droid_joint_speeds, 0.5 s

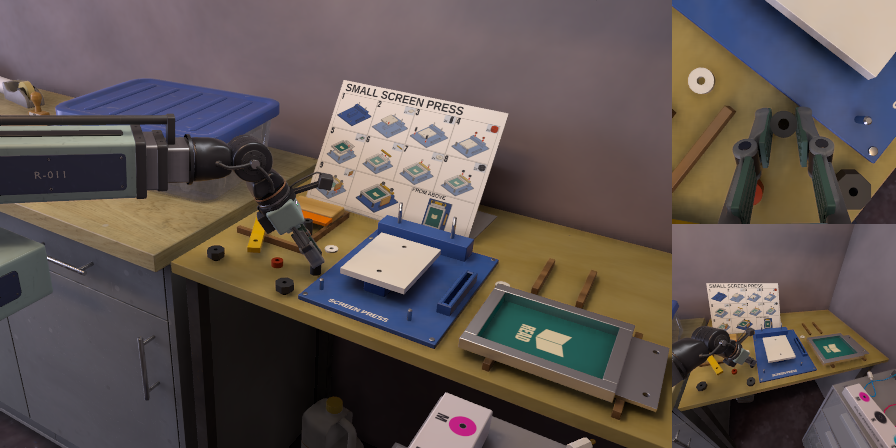R joints 39 86 14 19 -7 -56 -167, 509 -396 40, 33 -39 -86, -76 -65 0, 20. Torso joints 681. Base. Camera -399 -952 644, 78 44 -45, 51 -86 4

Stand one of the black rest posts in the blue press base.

[0.05, 0.11, -0.004, -0.004, -0.01, -0.12, 0.03, 1.00, 0.000, 0.000, 0.000, 0.000]
